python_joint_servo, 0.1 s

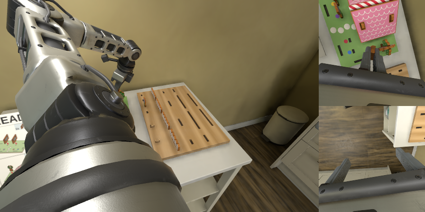R joints 115 5 -89 81 114 -97 77, 401 46 347, 0 0 -100, 0 100 0, 110. L joints 39 112 -70 90 84 -78 -53, 147 685 158, -37 29 -88, 61 79 0, 7. Torso joints 405. Base. Head 64 39. Camera 78 77 519, 34 70 -63, 90 -44 0
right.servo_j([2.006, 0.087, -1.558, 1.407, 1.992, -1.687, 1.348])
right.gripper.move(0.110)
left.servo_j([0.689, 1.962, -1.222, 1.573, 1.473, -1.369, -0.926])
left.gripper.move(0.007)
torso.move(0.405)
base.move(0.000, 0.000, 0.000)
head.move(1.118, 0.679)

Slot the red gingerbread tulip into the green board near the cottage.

left.servo_j([0.688, 1.974, -1.248, 1.574, 1.528, -1.398, -0.805])
left.gripper.move(0.000)
